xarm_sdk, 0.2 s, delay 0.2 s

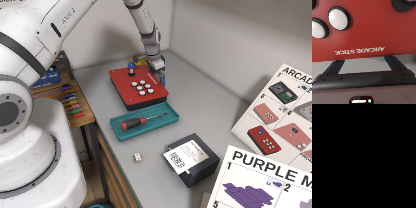R 615 364 37, 22 1 -98, 5 100 2, 109. Base. Camera 184 -346 554, 40 66 -63, 88 -48 6
arm.set_servo_cartesian([614.8, 364.3, 36.6, 179.0, 12.7, 177.1])
arm.set_gripper_position(845)
base.move(0.0, 0.0, 0.0)

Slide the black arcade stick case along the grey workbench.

arm.set_servo_cartesian([597.8, 367.7, 37.8, 178.8, 12.4, 177.1])
arm.set_gripper_position(850)
base.move(-0.2, 0.0, 0.0)
